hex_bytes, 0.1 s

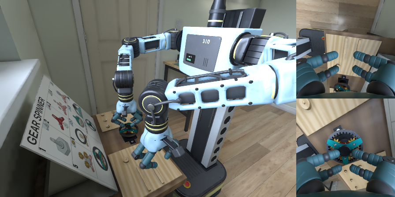R -78 403 510, 3 100 -1, -100 3 -5, 22, tips 19 -19 109, 19 20 109, -19 16 107, -19 -16 107. L 38 363 296, 7 100 5, -81 9 -58, 29, tips 19 23 109, 19 -22 109, -19 -22 109, -19 23 109. Base. Camera 449, 1 46 89, 100 -3 0

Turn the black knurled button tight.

80C8367FE80A7E852DCD580080080080080080080080C80D800800800800800800800800800BE1800800800800800800800800800800800800800800800
